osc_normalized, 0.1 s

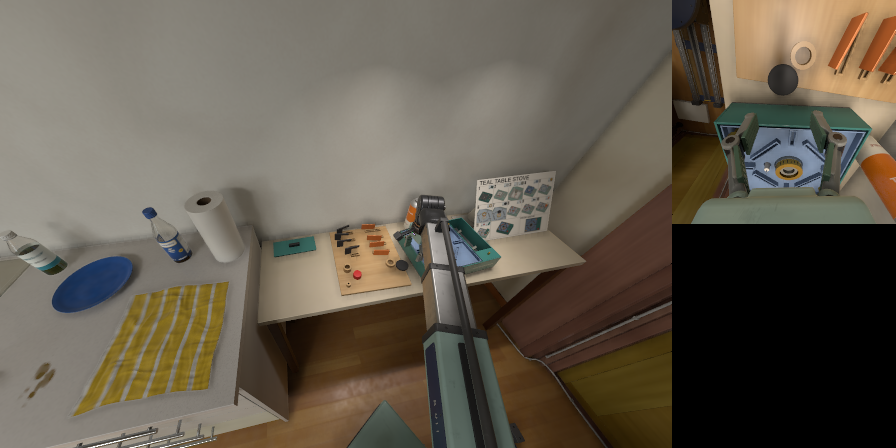R 603 434 103, 0 0 -100, 37 93 0, 66. Base. Camera 10 230 789, 48 53 -70, 74 -67 0

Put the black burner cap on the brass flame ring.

[-0.031, 0.012, -0.046, -0.002, -0.003, -0.048, -0.38, 0.000, 0.000, 0.000]
